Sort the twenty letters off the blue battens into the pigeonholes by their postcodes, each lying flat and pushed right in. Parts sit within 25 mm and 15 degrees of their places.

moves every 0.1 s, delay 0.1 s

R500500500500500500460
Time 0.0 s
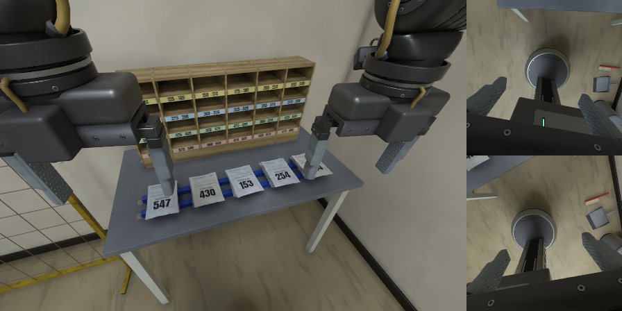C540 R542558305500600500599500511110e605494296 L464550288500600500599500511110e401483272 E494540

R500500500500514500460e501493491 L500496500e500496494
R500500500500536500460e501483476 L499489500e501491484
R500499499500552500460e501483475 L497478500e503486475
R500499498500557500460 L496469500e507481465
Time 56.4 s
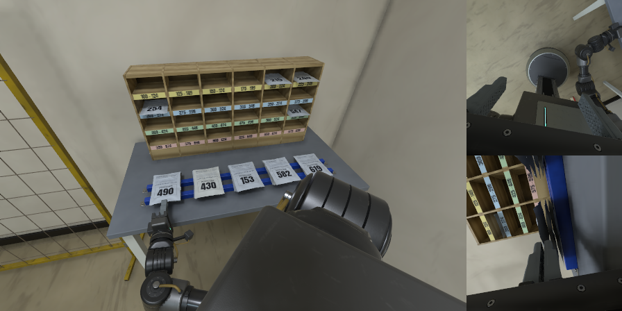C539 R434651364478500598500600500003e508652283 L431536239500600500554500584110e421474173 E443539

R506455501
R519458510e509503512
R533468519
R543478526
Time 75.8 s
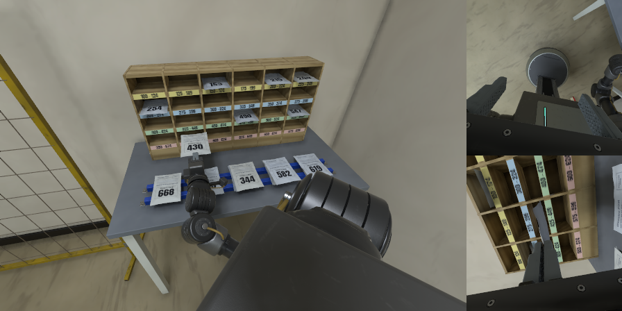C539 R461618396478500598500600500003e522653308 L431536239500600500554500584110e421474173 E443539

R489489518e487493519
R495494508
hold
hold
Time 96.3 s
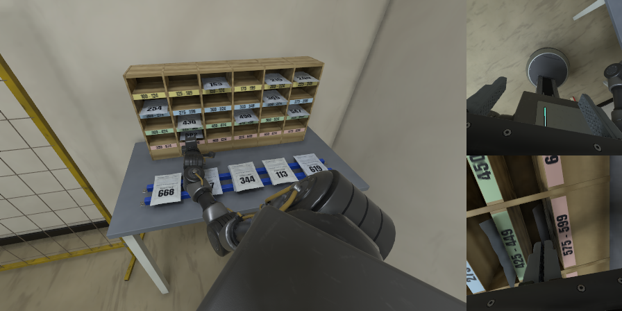C539 R447636446478513597503599488003e494639326 L431536239500600500554500584110e421474173 E443539

R500500500500500500540
R500500500500500500540
hold
hold
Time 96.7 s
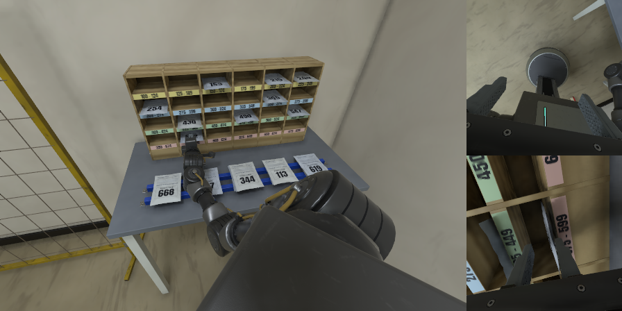C539 R447636446478513597503599488040e494639326 L431536239500600500554500584110e421474173 E443539

hold
hold
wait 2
R502499492
R504497483500500500466
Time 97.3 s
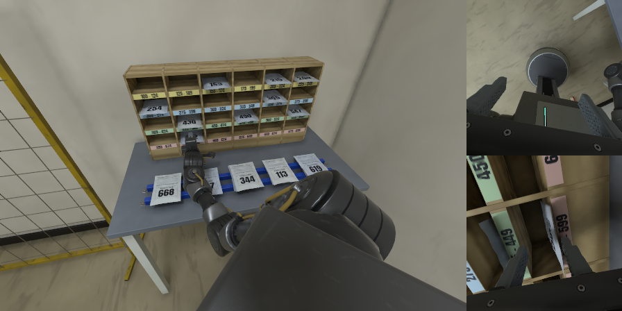C539 R447636446478513597503599488051e494639326 L431536239500600500554500584110e421474173 E443539

R507489472
R510482463
R515485456501500500500e514517466
R518493453502500500500
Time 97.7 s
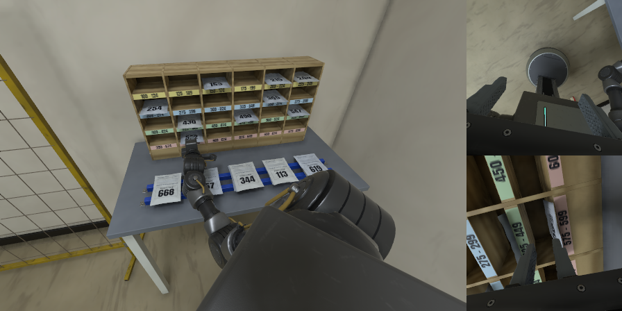C539 R450633436478513597503599487019e496644317 L431536239500600500554500584110e421474173 E443539

R521499452503500501500
R521500452504501501500
R522500451
R521499452503500500500
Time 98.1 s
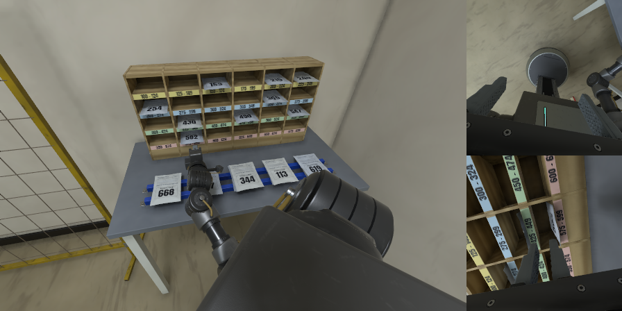C539 R458631416478510597502600491017e505651300 L431536239500600500554500584110e421474173 E443539

R522500451503500501500
R522500452504500501500e532506459
R521499452504501501500e539504465
R521500452503500500500e544502470
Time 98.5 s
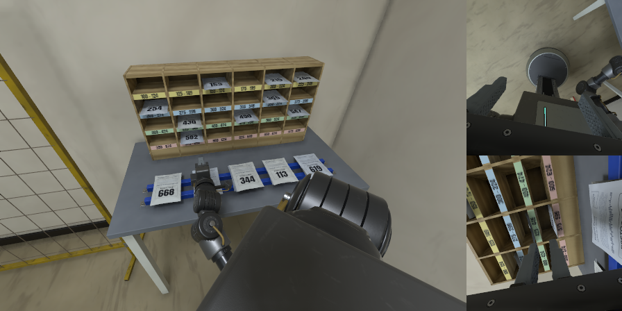C539 R467631396478506597501600494017e515654282 L431536239500600500554500584110e421474173 E443539

R521500452503500500500e541498467
R519500456503500501500e540496472
R515500465e530495478
R510500477502500500500
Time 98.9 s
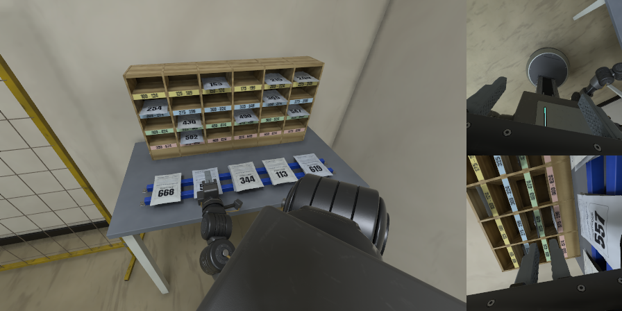C539 R475631377478502597500600498017e532653269 L431536239500600500554500584110e421474173 E443539

R505500489
hold
hold
hold
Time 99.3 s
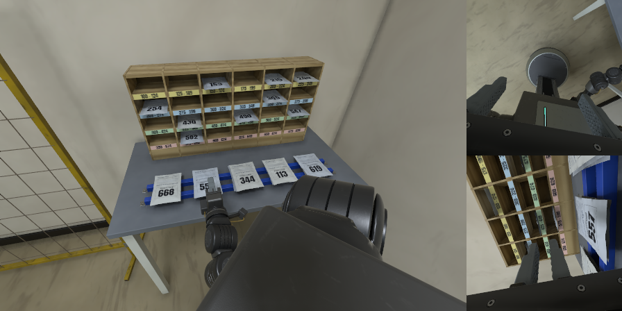C539 R478631371478500597500600500017e537652265 L431536239500600500554500584110e421474173 E443539

hold
hold
hold
R500501500
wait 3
R499507500
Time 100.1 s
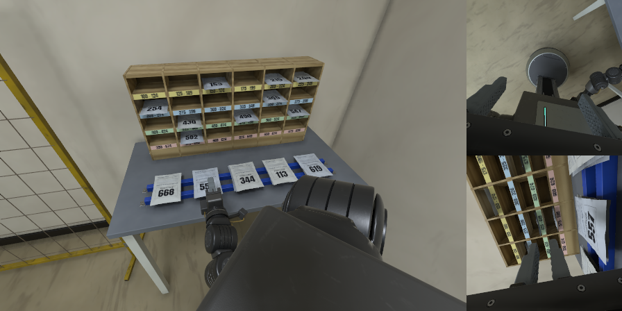C539 R478631371478500597500600500017e537652265 L431536239500600500554500584110e421474173 E443539

R498515500
R496527499
R495537499
R494543498
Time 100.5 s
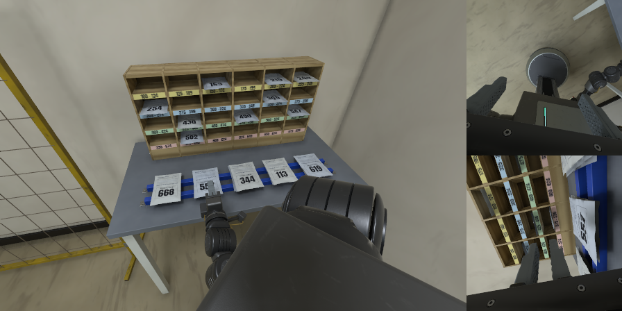C539 R477637371478500597500600500017e539652265 L431536239500600500554500584110e421474173 E443539

R494543500
R495532505
R495519511
R496508512
